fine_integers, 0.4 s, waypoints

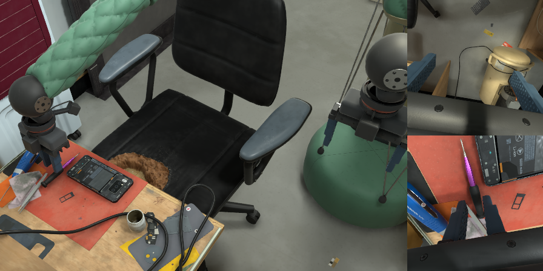R 1012 -655 44, 10 0 -99, 1 100 1, 24. L 756 -28 232, 0 0 -100, 0 100 0, 110. Camera 1323 -9 817, -56 -37 -74, -54 84 -1
101170,-65540,4382,216,30393,69,2360,75637,-2785,23183,4,-31397,-42,11000

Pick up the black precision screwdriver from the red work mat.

101229,-65513,4079,208,30384,29,2360,75637,-2824,23175,2,-31403,-23,11000
